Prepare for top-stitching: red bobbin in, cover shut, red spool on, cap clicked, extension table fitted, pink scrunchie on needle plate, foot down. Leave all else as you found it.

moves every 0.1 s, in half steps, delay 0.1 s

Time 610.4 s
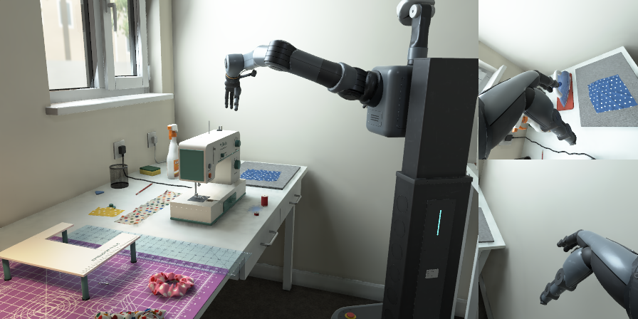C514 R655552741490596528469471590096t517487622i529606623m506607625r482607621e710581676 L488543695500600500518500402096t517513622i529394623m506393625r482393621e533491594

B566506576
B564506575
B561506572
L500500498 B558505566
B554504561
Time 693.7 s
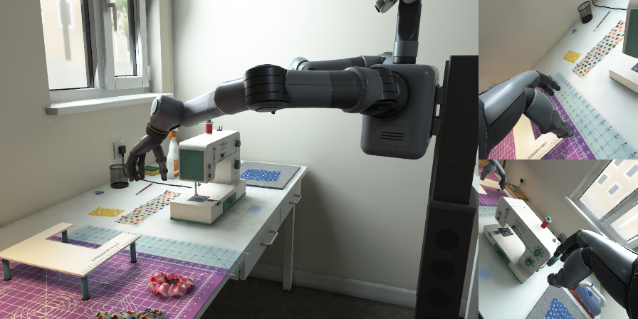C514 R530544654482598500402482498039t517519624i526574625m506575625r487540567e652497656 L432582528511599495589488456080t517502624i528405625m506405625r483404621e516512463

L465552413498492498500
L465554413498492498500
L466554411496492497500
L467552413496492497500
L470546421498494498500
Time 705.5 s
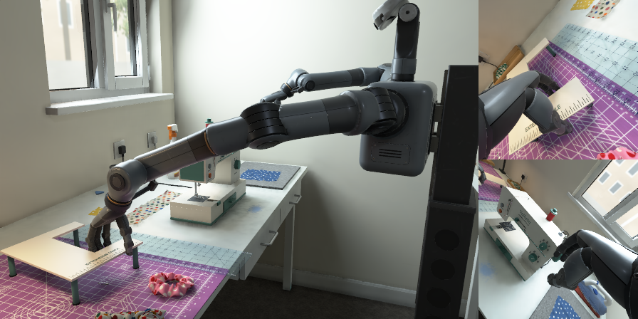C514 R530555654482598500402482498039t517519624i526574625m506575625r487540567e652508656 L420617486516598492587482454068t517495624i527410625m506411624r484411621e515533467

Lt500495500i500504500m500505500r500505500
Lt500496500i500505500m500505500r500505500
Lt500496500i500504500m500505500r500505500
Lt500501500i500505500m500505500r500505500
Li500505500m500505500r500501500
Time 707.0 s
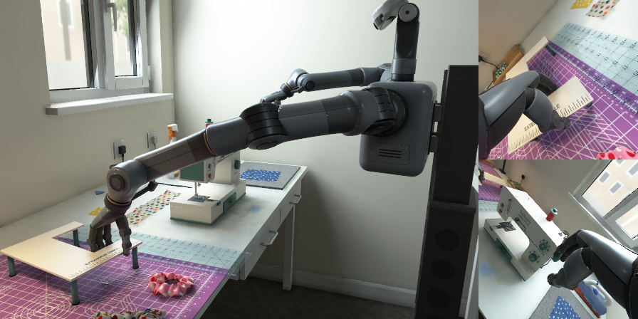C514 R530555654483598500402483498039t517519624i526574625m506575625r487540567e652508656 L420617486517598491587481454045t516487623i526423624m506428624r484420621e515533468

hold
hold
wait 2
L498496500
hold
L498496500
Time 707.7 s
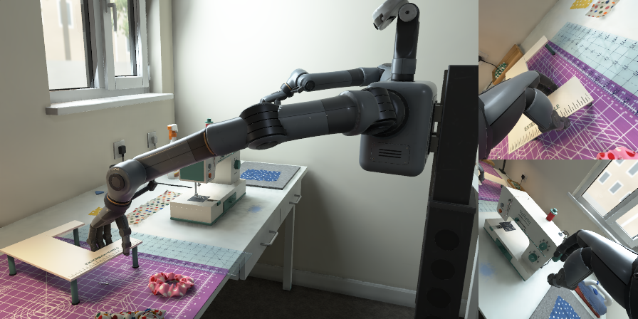C514 R530555654483598500402483498039t517519624i526574625m506575625r487540567e652508656 L420617486517598491587481454044t516487624i526424624m506429624r484421620e515533468

hold
hold
R502494500 L500492500
R502482500e500482500 L500480500e501476496
R502464500e500466500 L498462500e500460498
R502454500e500458500 L498450500501500504500e501452494
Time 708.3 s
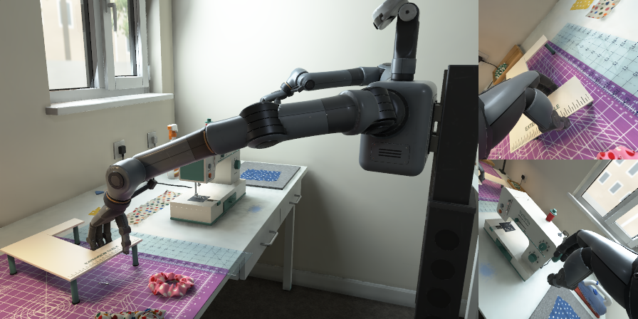C514 R530553654483598500402483498039t517519624i526574625m506575625r487540567e652505656 L420614486517598491587481454044t516487624i526425624m506429624r484420621e514529468

R504454501e500460500 L500448500e503452492
R502462500e500458500 L500456500t505468493e501456496
R502478500e498468500 L500474500499500504500e500470500
hold
L498498500499500504500
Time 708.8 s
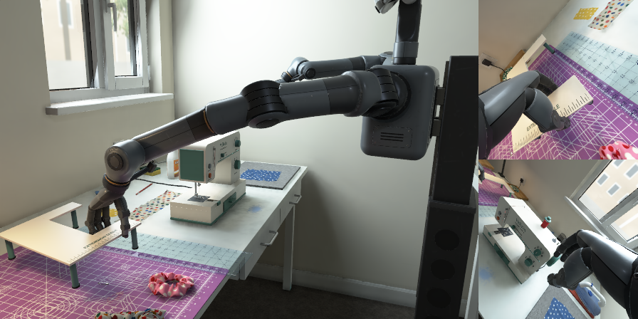C514 R530543654483598500402483498039t517519624i526574625m506575625r487540567e652496656 L420604486516598492587482454044t517487624i526425624m506429624r484420621e515520468

hold
hold
hold
L507496507499500504500
L516498514499498504500
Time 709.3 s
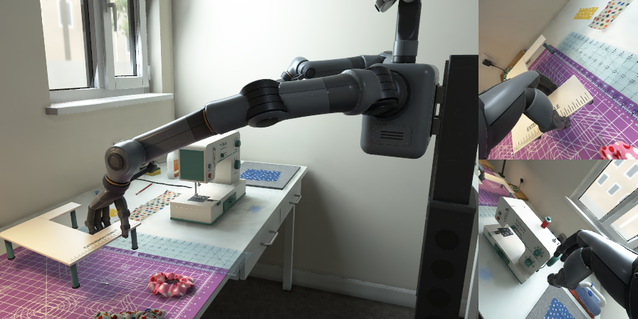C514 R530543654483598500402483498039t517519624i526574625m506575625r487540567e652496656 L420604486516598492587482454044t517487624i526425624m506429624r484420621e515519467

L531498526497496504500
L546498536497496504500
L558500548497496504500
L565500555497494504500
L569500560497494504500e508462485
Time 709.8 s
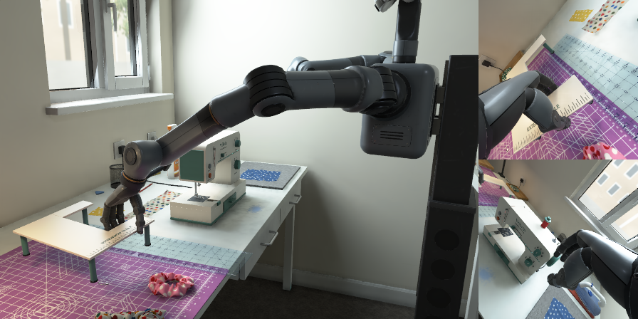C514 R530543654483598500402483498039t517519624i526574625m506575625r487540567e652496656 L431605496515598490589482457044t518487624i526425624m506429624r484420621e518510459

L571500560498494502500e508470489
L571502560498494502500t502468493i499516498m500506499e508486487
L569502560495494503500
L567500559495494503500
L569500558497492504500
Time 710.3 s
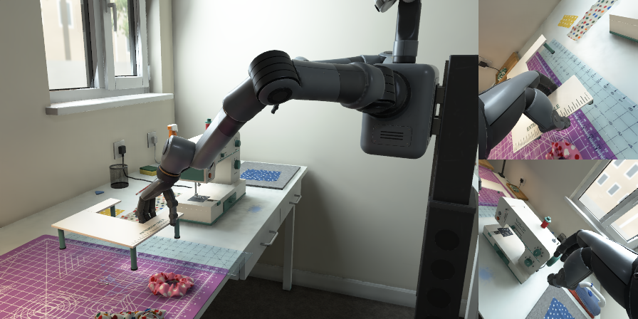C514 R530543654483598500402483498039t517519624i526574625m506575625r487540567e652496656 L450606512516598487591481463044t516487624i526424624m506428624r484420621e520506457

L567500558498492502500
L565500559498494502500e492504515
L561504557497496504500e489500523
R500500500 L554508552497496504500e489506521
L546512549e489516521
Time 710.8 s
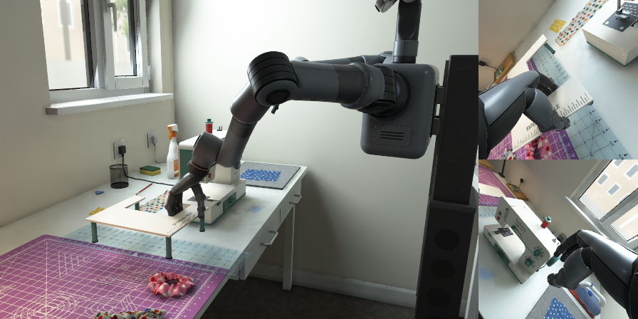C514 R530544654483598500402483498039t517519624i526574625m506575625r487540567e652496656 L467608527516598486593480469044t516487624i526424624m506428624r484420621e518507460

L538516544
L533518541
L527518540t505468493i499517497
L525518536
L520514529
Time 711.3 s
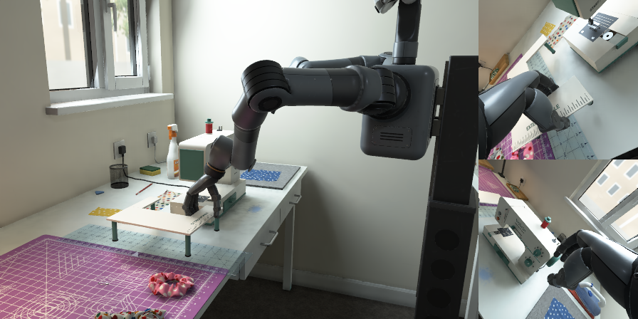C514 R530543654482598500402482498039t517519624i526574625m506575625r487540567e652497656 L476613539517597486593479470044t516487624i526424624m506428624r484420621e515512467

L513510520
L511506512
L505500505
hold
hold
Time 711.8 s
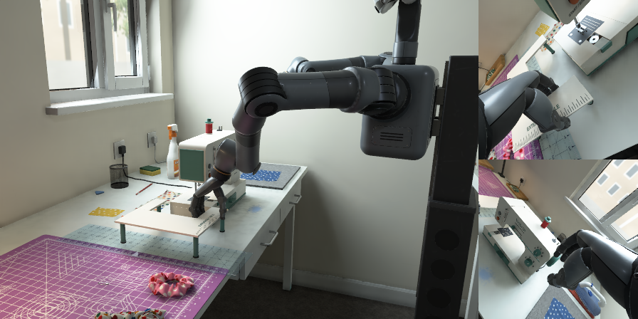C514 R530543654483598500402483498039t517519624i526574625m506575625r487540567e652497656 L479616543517597486593479470044t517487624i526424624m506428624r484420621e514514469

hold
hold
hold
L502498500
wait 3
L500500502
L499502506500498502500
L500502512
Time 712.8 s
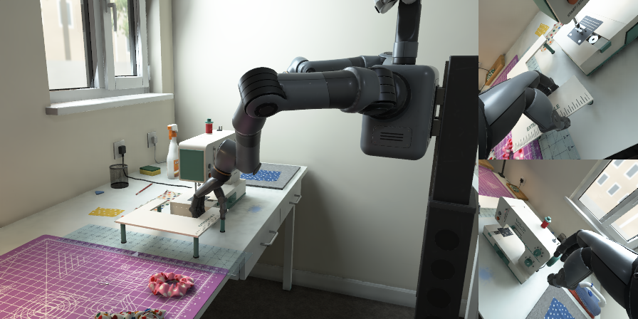C514 R530543654483598500402483498039t517519624i526574625m506575625r487540567e652497656 L479616544517597486593479470044t517487624i526424624m506428624r484420621e514515470

L502502518500498502500
L504500519
L506498519499498504500
L506498515
L505498511e496498514
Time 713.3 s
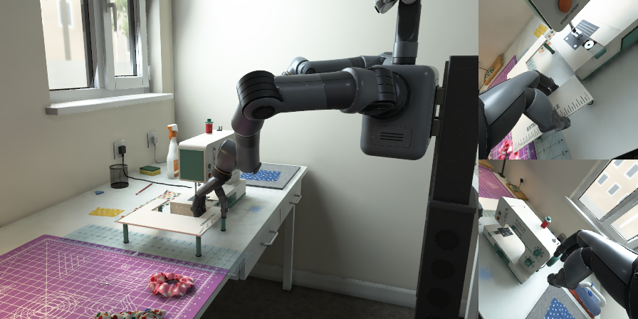C514 R530544654483598500402483498039t517519624i526574625m506575625r487540567e652497656 L480617548518597486594479472044t517487624i526424624m506428624r484420621e513516473

hold
hold
hold
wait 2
L502496502
L503496505
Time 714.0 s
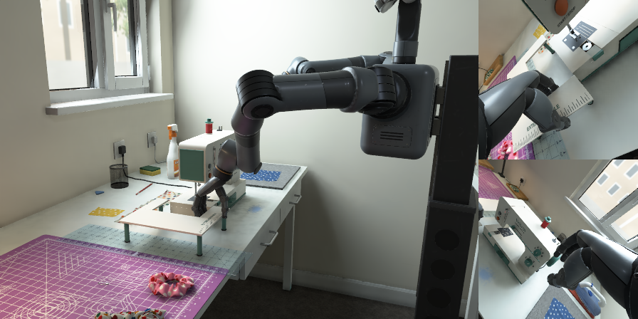C514 R530544654483598500402483498039t517519624i526574625m506575625r487540567e652497656 L480617549518597486594479472044t517487624i526424624m506428624r484420621e512516474

L503496508
L505498511
L505498511
L505498511
L505498511
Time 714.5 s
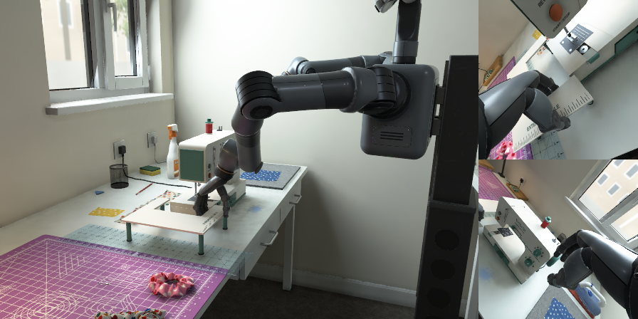C514 R530544654483598500402483498039t517519624i526574625m506575625r487540567e652497656 L481617552518597486594479472044t517487624i526424624m506428624r484420621e512516476

L505498509
L505498509
L505498509
L507498511500502502500
L507498511
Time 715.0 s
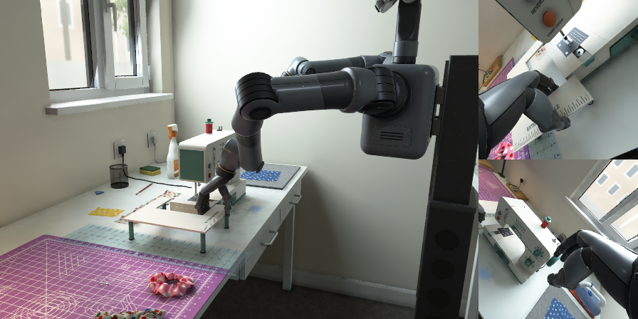C514 R530543654483598500402483498039t517519624i526574625m506575625r487540567e652497656 L482617554518597486593479471044t517487624i526424624m506428624r484420621e512517478

L505496511
L505498509
L505500507
L503502505
L501502504
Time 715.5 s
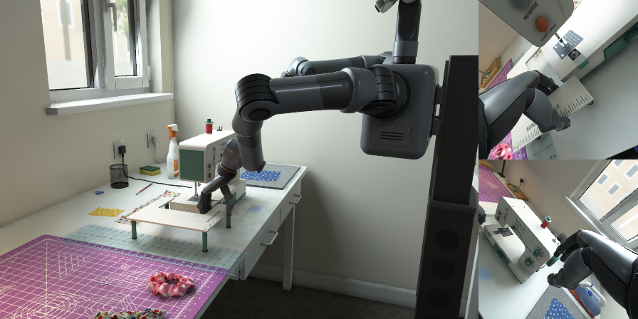C514 R530543654483598500402483498039t517519624i526574625m506575625r487540567e652497656 L484618557518597486593479471044t517487624i526424624m506428624r484420621e511518480

L501502504
hold
hold
hold
L500502498500500500500t502483498i500508499m500503499r500502500
Lt500501500i500501500m500501500r500501500
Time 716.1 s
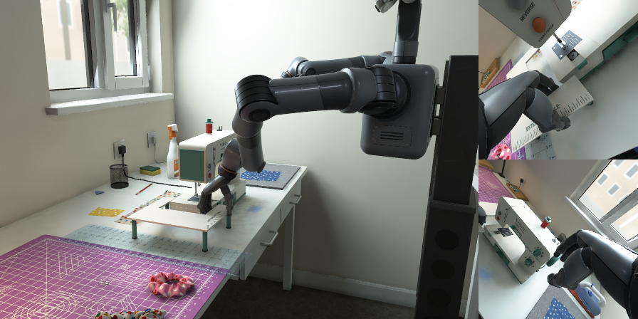C514 R530543654482598500402482498039t517519624i526574625m506575625r487540567e652497656 L484618557518597486593478471044t517487624i526424624m506429624r484420621e511518480

Li500499500m500499500r500499500
Lt500501500i500499500m500498500r500498500
L502500500t500501500i500498500m500497500r500497500
Li500498500m500497500r500497500
Lt501506500i501491500m500488500r499492500
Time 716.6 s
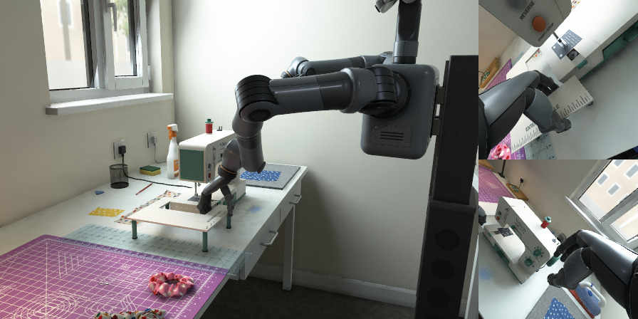C514 R530543654482598500402482498039t517519624i526574625m506575625r487540567e652497656 L484619557518597486593479471051t517491624i526421624m506425624r484417621e511519480

Lt500510500i501486500m500484500r499488500
Lt500507500i501490500r499491500
Lt500502500m500493500r500497500
Lr500502500
hold
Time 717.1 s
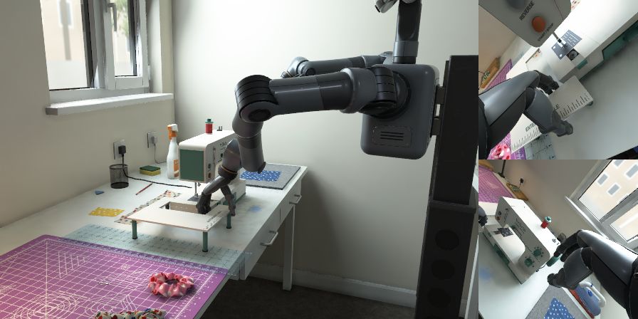C514 R530543654482598500402482498039t517519624i526574625m506575625r487540567e652497656 L484619557518597486593479471072t517498624i528409625m506409624r483409621e511519480

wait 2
L500492500
L500484500
L498474498
L497466494e502472488
L483466479502498502500
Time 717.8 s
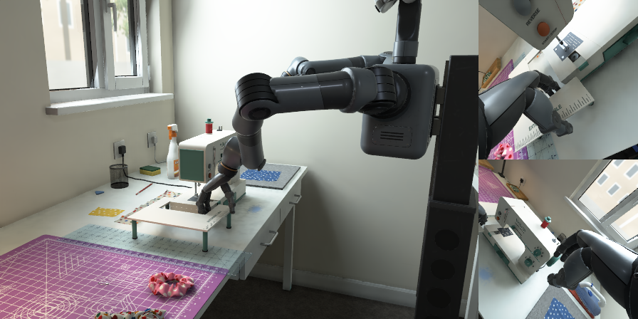C514 R530543654482598500402482498039t517519624i526574625m506575625r487540567e652497656 L484614557518597486593479471072t517498624i528409625m506409624r483409621e512515478

L467472463503496505500
L445482446507496507500
L430492436509496509500
L421496431509494511500e515492452
L421498431509494511500e516496460
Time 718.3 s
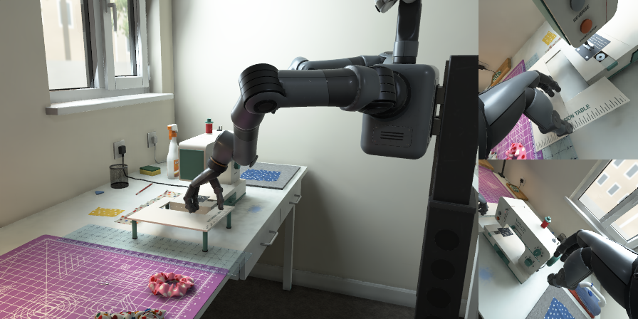C514 R530543654482598500402482498039t517519624i526574625m506575625r487540567e652496656 L470609544512599492595486473072t517498624i528409625m506409624r483409621e515512466

L420498433509494511500e515500462
L422500433509494511500e515506466
L424498437507494511500e509502481
L431508442505496509500
L445516458
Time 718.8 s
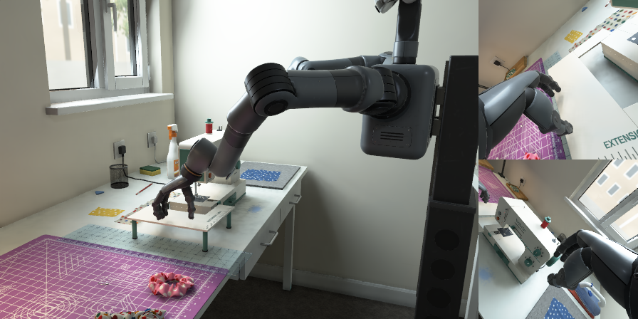C514 R530543654482598500402482498039t517519624i526574625m506575625r487540567e652496656 L449608526502600499597498478072t517498624i528409625m506409624r483409621e518513459

L459526472502498502500
L478532487
L491536495
L498530500
L500520502
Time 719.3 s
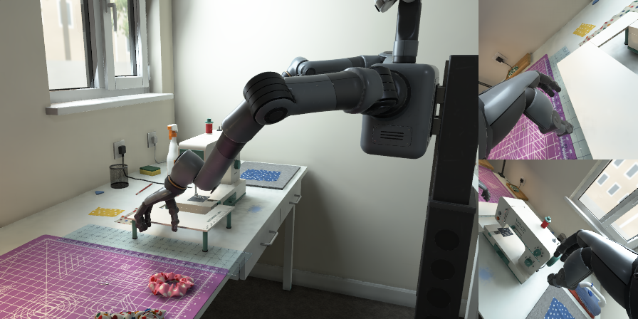C514 R530544654483598500402483498039t517519624i526574625m506575625r487540567e652496656 L441616521501600500598500479072t517498624i528409625m506409624r483409621e517519462

L502510500
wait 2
L500500500
hold
L502500502
L501500504
